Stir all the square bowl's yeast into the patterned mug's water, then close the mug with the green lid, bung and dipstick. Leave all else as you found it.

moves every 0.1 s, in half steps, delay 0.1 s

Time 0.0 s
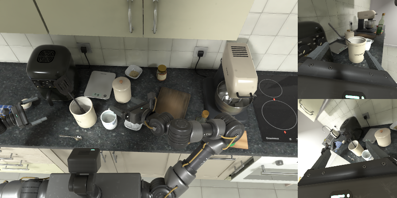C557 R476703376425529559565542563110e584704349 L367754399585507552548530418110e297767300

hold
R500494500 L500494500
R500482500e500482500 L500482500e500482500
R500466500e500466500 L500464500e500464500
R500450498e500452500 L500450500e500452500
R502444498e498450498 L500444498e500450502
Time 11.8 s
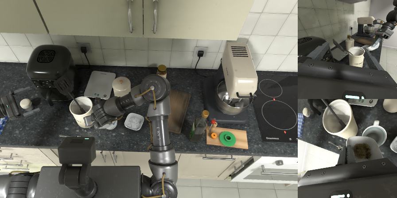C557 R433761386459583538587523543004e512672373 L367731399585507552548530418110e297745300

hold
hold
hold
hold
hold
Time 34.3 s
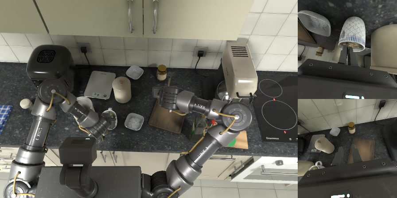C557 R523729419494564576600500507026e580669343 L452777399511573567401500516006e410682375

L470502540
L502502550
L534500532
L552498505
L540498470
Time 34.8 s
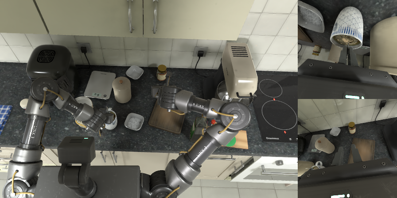C557 R522729419495565576600500507026e580669343 L450777407511573567401500515006e402684378

L514498452
L478498458e528472478
L456500478e502466482
L454500512e468480496
L470500538
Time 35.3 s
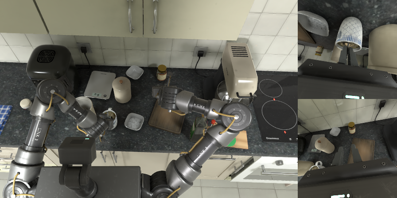C557 R522729419494564576600500507026e580669343 L449777399511573568401500516006e410680374

L504500548
L532502536
L546500502
L542498472
L512496454
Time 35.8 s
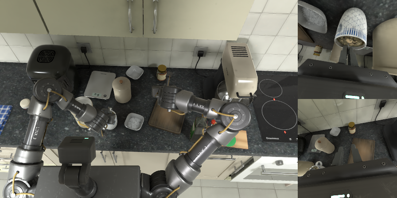C557 R522729419495565576600500507026e580669343 L452778406510573567401500515006e406681375

L480498456
L454500482
L450502512
L472502538
L504500548
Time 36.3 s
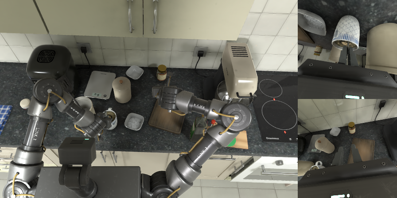C557 R522729419495564576600500507026e580669343 L446777402511573567401500516006e404680375

L534500532
L550498504
L540500470e558492483
L514498452
L478498458
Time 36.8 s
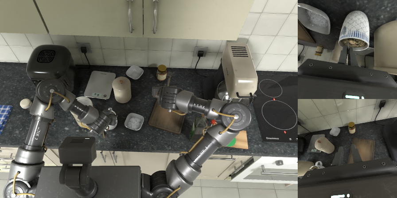C557 R522729419494565576600500507026e580669343 L454777402511573567401500516006e411680374

L456498478
L454500514
L470502540
L504502548
L532500534
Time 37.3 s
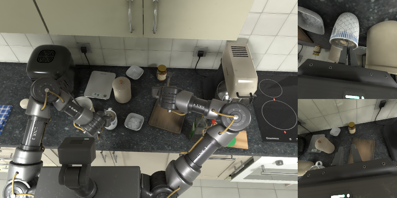C557 R522729419495565576600500507026e580669343 L447778405511573567401500515006e403681376

L548498502
L542498470
L512498454
L478498456
L456500482
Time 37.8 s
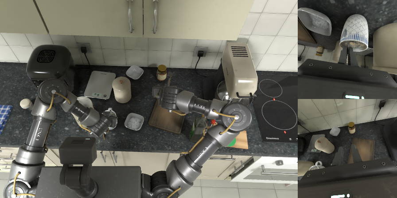C557 R522729419494564576600500507026e580669343 L452777400511573567401500516006e411680374

L452502512
L472502538
L502500550
L534498532
L550500504
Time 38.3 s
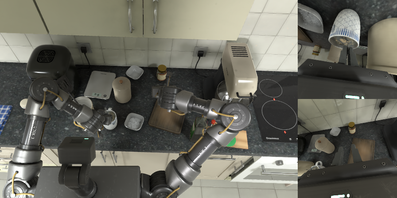C557 R522729419495565576600500507026e580669343 L448777407510573567401500515006e403682377

L540498470e558492485
L514498452e552484479
L478498458
L454500478
L454500514
